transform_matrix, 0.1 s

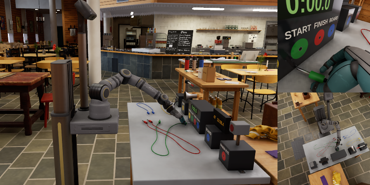R 621 71 12, 56 12 -82, 21 -98 0, 14, tips 13 20 104, 13 58 105, 6 36 62. Base. Camera 207 -1450 588, 6 97 -23, 100 -6 2
matrix: 0.803 0.206 0.559 0.621 0.169 -0.979 0.118 0.071 0.572 0.000 -0.821 0.012; gripper: 0.014; thumb: 0.013 0.020 0.104; index: 0.013 0.058 0.105; middle: 0.006 0.036 0.062
base: 0.000 0.000 0.000

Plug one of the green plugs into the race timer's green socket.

matrix: 0.803 0.206 0.559 0.621 0.169 -0.979 0.117 0.071 0.571 0.000 -0.821 0.011; gripper: 0.009; thumb: 0.013 0.024 0.104; index: 0.013 0.054 0.105; middle: 0.006 0.036 0.063
